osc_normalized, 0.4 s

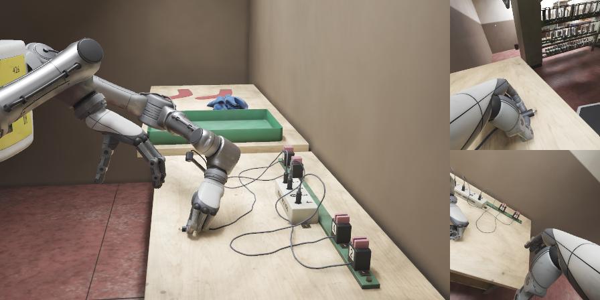R 510 -235 249, 0 0 -100, 100 0 0, 104, tips 9 -10 133, 25 112 135, 7 113 135, -11 113 131. L 568 45 2, -41 -8 -91, -19 98 0, 0, tips 18 -39 121, 19 -63 122, 7 -46 77, -11 -44 69. Base. Camera 832 -1175 599, -13 95 -29, 99 13 0

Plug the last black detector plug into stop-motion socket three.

[0.000, 0.000, 0.000, 0.000, 0.000, 0.000, -1.00, 0.000, 0.000, 0.000, 0.000, 0.000, 0.000, 0.000, 0.000, 0.000, 0.000, 0.000, 0.000, 0.011, 0.006, 0.107, 0.026, -0.093, 0.000, 1.00, 0.002, -0.025, -0.011, 0.004, 0.017, -0.012, 0.001, 0.000, -0.017, 0.000, 0.000, -0.017, 0.000, 0.000, 0.000]
